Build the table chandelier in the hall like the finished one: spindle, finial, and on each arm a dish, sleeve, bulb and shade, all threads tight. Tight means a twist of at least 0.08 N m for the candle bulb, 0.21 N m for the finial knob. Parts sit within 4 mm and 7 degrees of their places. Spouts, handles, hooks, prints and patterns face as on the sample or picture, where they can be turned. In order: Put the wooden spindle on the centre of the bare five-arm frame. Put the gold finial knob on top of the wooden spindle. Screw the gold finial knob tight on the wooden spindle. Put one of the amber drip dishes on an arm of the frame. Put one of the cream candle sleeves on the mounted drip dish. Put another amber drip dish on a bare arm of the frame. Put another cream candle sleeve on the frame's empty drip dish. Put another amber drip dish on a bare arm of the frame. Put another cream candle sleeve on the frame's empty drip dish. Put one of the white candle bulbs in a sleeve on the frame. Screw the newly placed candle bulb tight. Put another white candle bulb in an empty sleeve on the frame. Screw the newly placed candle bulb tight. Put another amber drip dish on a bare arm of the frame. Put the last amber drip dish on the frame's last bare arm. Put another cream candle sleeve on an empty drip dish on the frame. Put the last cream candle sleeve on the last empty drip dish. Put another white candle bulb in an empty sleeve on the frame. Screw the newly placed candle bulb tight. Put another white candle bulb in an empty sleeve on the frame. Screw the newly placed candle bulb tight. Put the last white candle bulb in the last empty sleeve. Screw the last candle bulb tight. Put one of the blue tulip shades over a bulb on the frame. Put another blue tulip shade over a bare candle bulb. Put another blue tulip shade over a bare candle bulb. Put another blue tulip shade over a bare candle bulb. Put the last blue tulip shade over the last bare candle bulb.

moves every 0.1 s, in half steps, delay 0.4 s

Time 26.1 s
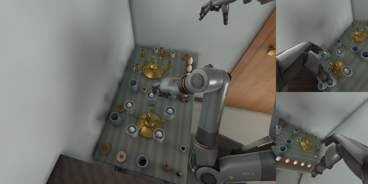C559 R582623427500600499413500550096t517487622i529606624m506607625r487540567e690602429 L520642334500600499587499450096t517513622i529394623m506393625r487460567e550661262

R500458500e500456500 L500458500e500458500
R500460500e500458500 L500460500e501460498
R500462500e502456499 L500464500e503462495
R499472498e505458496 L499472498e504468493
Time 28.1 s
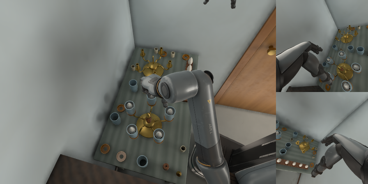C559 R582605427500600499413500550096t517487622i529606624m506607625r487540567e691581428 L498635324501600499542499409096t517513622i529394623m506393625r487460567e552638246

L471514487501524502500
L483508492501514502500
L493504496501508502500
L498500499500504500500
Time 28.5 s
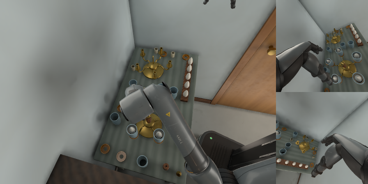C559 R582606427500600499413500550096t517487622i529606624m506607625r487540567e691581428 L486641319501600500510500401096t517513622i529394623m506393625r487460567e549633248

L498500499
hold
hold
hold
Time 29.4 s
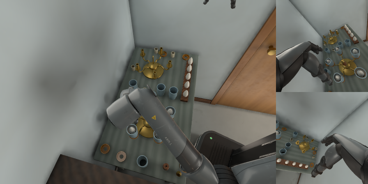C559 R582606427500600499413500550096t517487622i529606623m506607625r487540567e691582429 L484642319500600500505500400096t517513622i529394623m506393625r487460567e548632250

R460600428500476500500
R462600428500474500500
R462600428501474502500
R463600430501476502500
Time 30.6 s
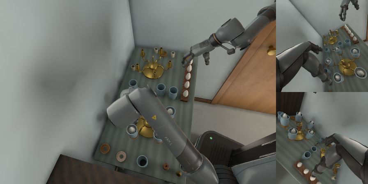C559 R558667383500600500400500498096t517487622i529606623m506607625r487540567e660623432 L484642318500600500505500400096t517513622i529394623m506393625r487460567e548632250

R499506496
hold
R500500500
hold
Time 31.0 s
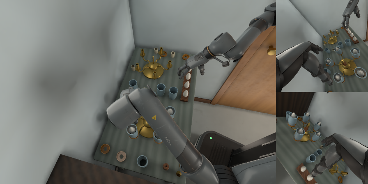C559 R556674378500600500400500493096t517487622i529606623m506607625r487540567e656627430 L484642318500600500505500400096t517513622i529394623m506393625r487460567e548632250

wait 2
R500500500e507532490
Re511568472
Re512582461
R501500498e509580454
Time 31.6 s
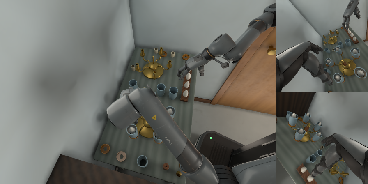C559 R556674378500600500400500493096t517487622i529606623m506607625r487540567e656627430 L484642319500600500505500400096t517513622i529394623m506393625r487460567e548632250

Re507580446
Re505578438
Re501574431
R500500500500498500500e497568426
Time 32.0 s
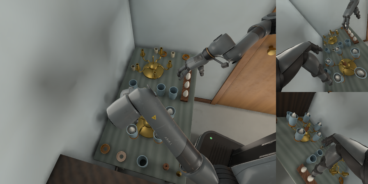C559 R556674378500600500400500493096t517487622i529606623m506607625r487540567e658643422 L484642319500600500505500400096t517513622i529394623m506393625r487460567e548632250

R499500498e493562419
Re489556414
Re488548410
Re486536417
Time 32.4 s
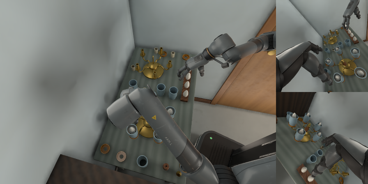C559 R556674378500600499400500493096t517487622i529606623m506607625r487540567e659660407 L484642319500600500505500400096t517513622i529394623m506393625r487460567e548632250

hold
hold
R501500502
hold
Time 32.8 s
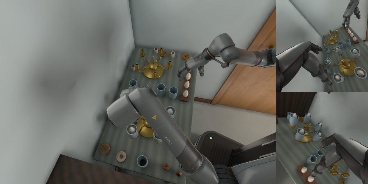C559 R556674378500600499400500492096t517487622i529606623m506607625r487540567e657670388 L484642318500600500505500400096t517513622i529394623m506393625r487460567e548632250

hold
L517492514
L537484533500498500500
L557476554498496501500
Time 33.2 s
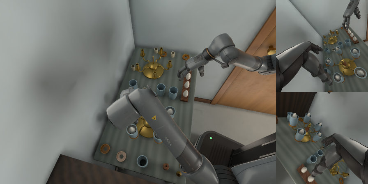C559 R556674378500600500400500493096t517487622i529606623m506607625r487540567e656671387 L484642319500600500505500400096t517513622i529394623m506393625r487460567e548632250

R502500501 L575468570500496500500
L584464580500496500500
L584464580500496500500
L584464580500494500500
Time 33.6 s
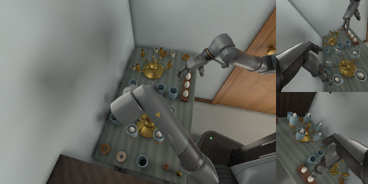C559 R556674378500600500400500492096t517487622i529606623m506607625r487540567e656671387 L491639325500600500506500400096t517513622i529394623m506393625r487460567e548633251

L584464580
L583466578502496499500
L578466575502494499500
L563472561
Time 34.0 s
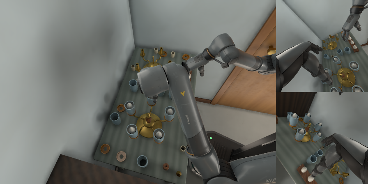C559 R556674378500600500400500493096t517487622i529606623m506607625r487540567e657671387 L509631343499600499510500401096t517513622i529394623m506393625r487460567e547634257

L548480544500498500500
L531488527
L517492514
L509496508
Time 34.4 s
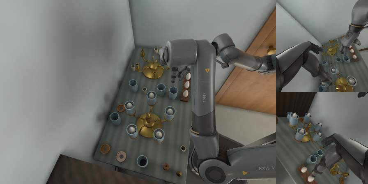C559 R556674378500600500400500493096t517487622i529606623m506607625r487540567e657671387 L524624358499600500513500401096t517513622i529394623m506393625r487460567e545632268

L504498505
hold
hold
hold
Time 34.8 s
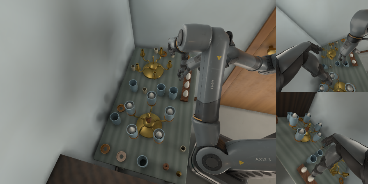C559 R556674378500600500400500493096t517487622i529606623m506607625r487540567e657671387 L530622363499600500514500401096t517513622i529394623m506393625r487460567e545630272

hold
B503500503
B512500513
L498500501 B524501527
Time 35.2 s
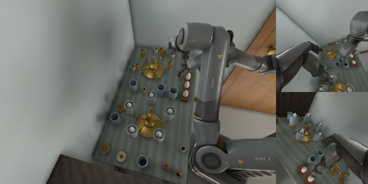C559 R556674378500600500400500493096t517487622i529606623m506607625r487540567e657671387 L530622364499600500514500401096t517513622i529394623m506393625r487460567e545630272

R490504501 L490504501499498498500 B535501542
B545502552
B553503559
B557503564
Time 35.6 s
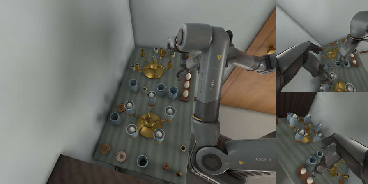C559 R547673376499600500401499487096t517487622i529606623m506607625r487540567e649671390 L523621360499600500520500402096t517513622i529394623m506393625r487460567e541630270

L499500496 B558504564
R503498497 B556503563
B552503557
B545502548
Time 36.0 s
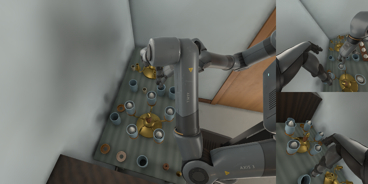C559 R517674366500600500404500471096t517487622i529606623m506607625r487540567e614671396 L495622347500600500536500407096t517513622i529394623m506393625r487460567e529630260

B535502539
B524501526
L511494503 B512501511
R512494505
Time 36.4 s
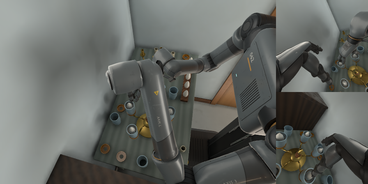C559 R485674348500600500411500453096t517487622i529606623m506607625r487540567e577671397 L467622324500600500553500415096t517513622i529394623m506393625r487460567e518630247

hold
hold
L498500501
hold
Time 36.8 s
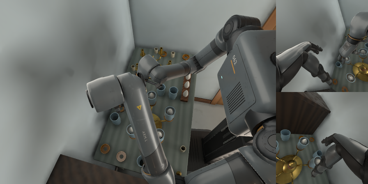C559 R480674344500600500413500450096t517487622i529606623m506607625r487540567e567671396 L462622320500600500556500417096t517513622i529394623m506393625r487460567e515630244

hold
hold
hold
hold
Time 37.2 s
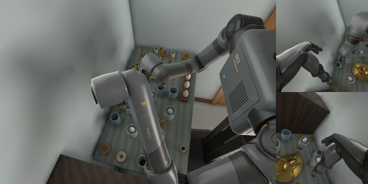C559 R481674345500600500413500451096t517487622i529606623m506607625r487540567e567671396 L463622321500600500556500417096t517513622i529394623m506393625r487460567e515630244

R512506478500494500500t500501500i500499500m500499500 B500500500
R523514450500488500500t500506502i499494501m500493500
R537522420500482500500t500512502i499489501m500488500
R551528398500476500500t500514501i499486501m500488500
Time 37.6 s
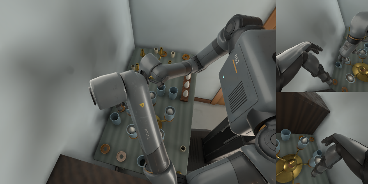C559 R481674344500600500413500450096t517487622i529606624m506607625r487540567e567671396 L464621321500600500556500417096t517513622i529394623m506393625r487460567e515630244

R557530390500474500500t500511500i499488500m500488500
R559530387500474500500t500509499i499489500m500488500e491500484
R557530388500474500500t500511500i499490500m500488500e478494490
R555532388500472500500t500506500i500498500m500498500r500500499e466490491
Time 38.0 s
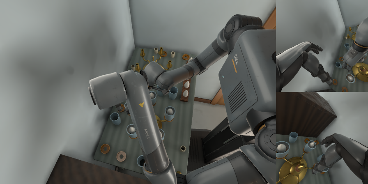C559 R490679325500600500422500437076t517501624i528592625m506594625r487540567e569672392 L463622321500600500556500417096t517513622i529394623m506393625r487460567e515630244

R553538389498472501500t501518499i499493500m500493499r500500497e454484493
R552548393498476499500t500503500i500497500m500497500r500501500e448480492
R546570407498480499500t500508499i500494499m500493499r500501500e452480493
R538592424498482501500t499495500i500501500m500500501r500500501e476492482
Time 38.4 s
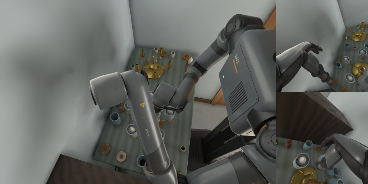C559 R501685303500600501434500424056t517510624i527582625m506583625r487540567e565671389 L463622321500600500556500417096t517513622i529394623m506393625r487460567e515630244

R532606437498484501500m500501500
R528610446498486499500i500502500
R521600458498490499500
R513582471498492501500
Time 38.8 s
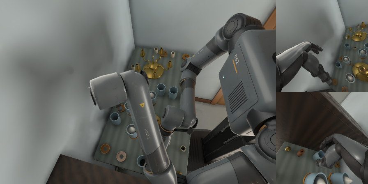C559 R513703281499600501449500414045t517517623i526578625m506579625r487541566e556668386 L463622321500600500556500417096t517513622i529394623m506393625r487460567e515630244

R508554483
R503532495
R500516500
R500508500500500500500
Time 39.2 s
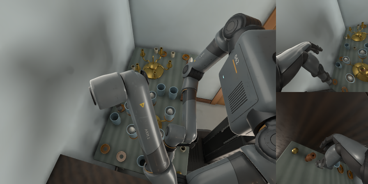C559 R517721273500600500456500410049t516514623i527579624m506580624r487540566e558669379 L463622321500600500556500417096t517513622i529394623m506393625r487460567e515630244

R500504500
hold
hold
hold
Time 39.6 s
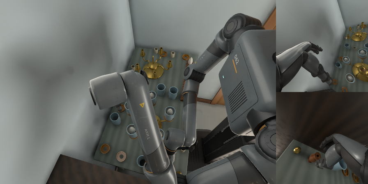C559 R517726272500600500456500410049t516514623i527579624m506580624r487540566e559670377 L463622321500600500556500417096t517513622i529394623m506393625r487460567e515630244

R500516500
R500536500
R500546500
R500548500
R502542499
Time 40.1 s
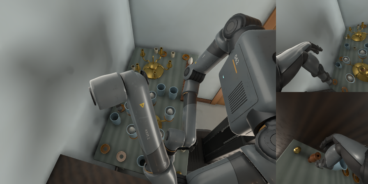C559 R517728272500600500456500410049t516514623i527579624m506580624r487540566e559670377 L463622321500600500556500417096t517513622i529394623m506393625r487460567e515630244

R502530501
R501516502
R500508500
R500504500
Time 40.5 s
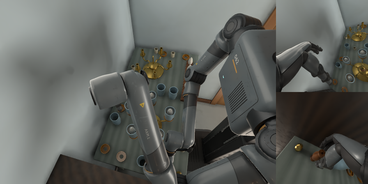C559 R517738272500600500456500410049t516514623i527579624m506580624r487540566e561670374 L463622321500600500556500417096t517513622i529394623m506393625r487460567e515630244

hold
hold
Rt500506500i499495500m500495500
Rt500512500i499489500m500489500
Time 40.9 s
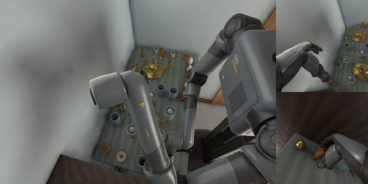C559 R517740272500600500456500410049t516514623i527579624m506580624r487540566e561671374 L463622321500600500556500417096t517513622i529394623m506393625r487460567e515630244

Rt500512500i499488500m500488500
Rt500511500i499488500m500488500
Rt501500500i500499500m500499500
Rt501506498i500498499m500499499r500500499
Rt502513496i500495498m500497498r500500497
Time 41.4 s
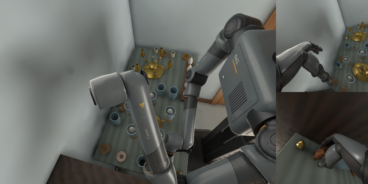C559 R517740272500600500456500410030t516524624i526570625m506570624r487540566e561671374 L463622321500600500556500417096t517513622i529394623m506393625r487460567e515630244

Rt502516496i499492498m500494498
R500486500r500500497
R500462500t501515496i499488497m500493498r500500497
R498432509500498500500t501509498i499491498m500496499r500500497
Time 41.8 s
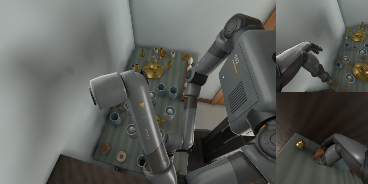C559 R517740272500600500456500410024t517527623i525568625m506566624r487540565e561671374 L463622321500600500556500417096t517513622i529394623m506393625r487460567e515630244

R499404525500494500500r500500497
R499388540500492500500t502511498r500500497e472484560
R498384551499492498500t502513497i499491498m500495499e468478563
R497384555501490498500t502515496i499490497m500495498r500501498
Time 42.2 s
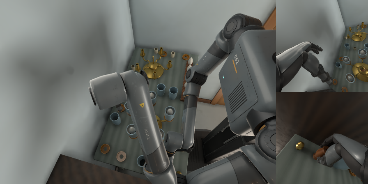C559 R517732273500600500456500410022t516528623i525568625m506565624r487540561e560670377 L463622321500600500556500417096t517513622i529394623m506393625r487460567e515630244

R497384555502488499500t502516496m500494498
R498386557502488499500t502517495i499488497m500493497r500501499
R497390561501488498500r500501499
R497408576499486498500
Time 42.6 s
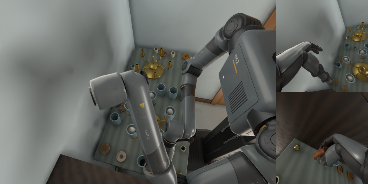C559 R517711281500600499461499408022t516527623i525568625m506565624r487541558e554666390 L463622321500600500556500417096t517513622i529394623m506393625r487460567e515630244

R496436593500482500500
R494462610502478499500
R494484623501476498500
R495496626501476498500
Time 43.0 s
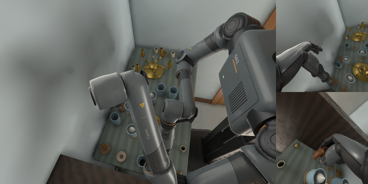C559 R516686295500600499470499405022t516528623i525567625m506564623r487542557e550660403 L463622320500600500556500417096t517513622i529394623m506393625r487460567e515630244

R495502626501476498500
R494502629502476499500e557442581
R494502629500476500500e559442568
R494502629499476498500
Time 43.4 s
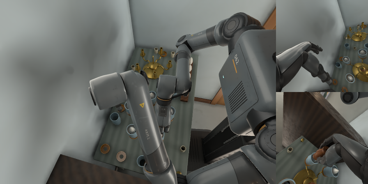C559 R515680322500600500488500401022t516528623i525567625m506564623r487542557e556649424 L463622321500600500556500417096t517513622i529394623m506393625r487460567e515630244

R494502629501476498500
R494502629501474498500
R494504629501476498500
R492508629502476499500
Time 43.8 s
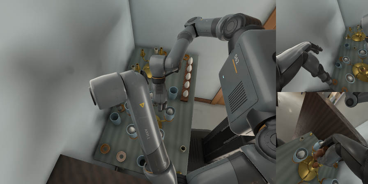C559 R514680347499600499504499400022t516528623i525567625m506564623r487542557e569636440 L463622321500600500556500417096t517513622i529394623m506393625r487460567e515630244

R494510629500476500500
R494512629500476500500
R494512629501476498500
R494512629501476498500
